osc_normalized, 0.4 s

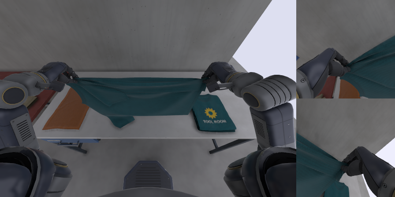R 463 -264 1235, 49 0 -87, 87 1 49, 0, tips 17 38 124, 22 53 126, 2 49 125, -12 47 122, -27 87 110. L 462 340 1235, 49 0 -87, -87 -1 -49, 1, tips 16 -37 125, 21 -53 127, 7 -52 127, -13 -49 122, -28 -49 109. Base. Head 0 52. Camera 108 0 1536, 62 0 -78, 0 -100 0

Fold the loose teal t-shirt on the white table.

[0.105, -0.004, -0.090, -0.001, 0.019, -0.011, 1.00, 0.000, 0.000, 0.000, 0.000, 0.000, 0.000, 0.000, 0.000, 0.000, 0.000, 0.000, 0.000, 0.000, 0.000, 0.000, 0.107, 0.000, -0.091, 0.000, 0.013, -0.004, 1.00, 0.000, 0.000, 0.000, 0.000, 0.000, 0.000, 0.000, 0.000, 0.000, 0.000, 0.000, 0.000, 0.000, 0.000, 0.000, 0.000, 0.000, 0.000, 0.000, 0.000]
